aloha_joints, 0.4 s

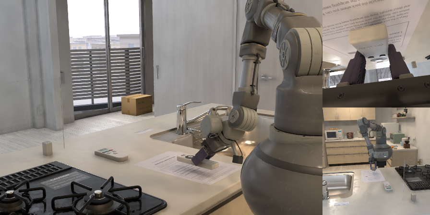R joints 47 65 15 131 -20 -52 -26, 438 -154 49, 70 -1 -71, 2 100 0, 42. Torso joints 278. Camera -293 851 461, 66 -73 -19, -74 -67 -2
[0.818, 1.137, 0.257, 2.293, -0.353, -0.902, -0.452, 0.45, 0.278]

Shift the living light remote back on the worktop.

[0.812, 1.104, 0.268, 2.296, -0.341, -0.878, -0.441, 0.34, 0.278]
